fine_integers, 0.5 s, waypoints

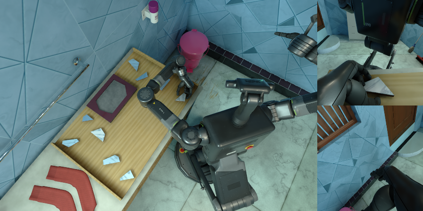R 384 -378 367, 80 -5 -59, -28 -92 -29, 96, tips 15 -12 123, 21 106 124, 4 106 125, -13 107 122, -28 104 102. L 367 132 26, -49 44 -75, 67 74 0, 32, tips 16 -13 125, 15 -77 125, 6 -44 74, -10 -40 66, -22 -39 60. Base. Camera -20 391 1103, 33 -8 -94, -30 -95 -3
38421,-37833,36683,-26229,5830,-13424,9600,1493,-1204,12306,2112,10565,12424,394,10633,12532,-1255,10668,12163,-2814,10436,10223,36714,13221,2573,-8816,-22783,-3309,3236,1600,-1309,12468,1518,-7719,12538,609,-4371,7392,-977,-4017,6648,-2160,-3915,5950,0,0,0

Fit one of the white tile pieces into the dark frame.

38444,-37859,36614,-26234,5827,-13428,9600,1492,-1200,12307,2113,10562,12425,393,10631,12533,-1256,10666,12164,-2814,10434,10224,36671,13179,2454,-8783,-22709,-3300,2202,1559,-1883,12478,1536,-6815,12545,609,-4296,7380,-1029,-4021,6635,-2140,-3916,5952,-15,10,1
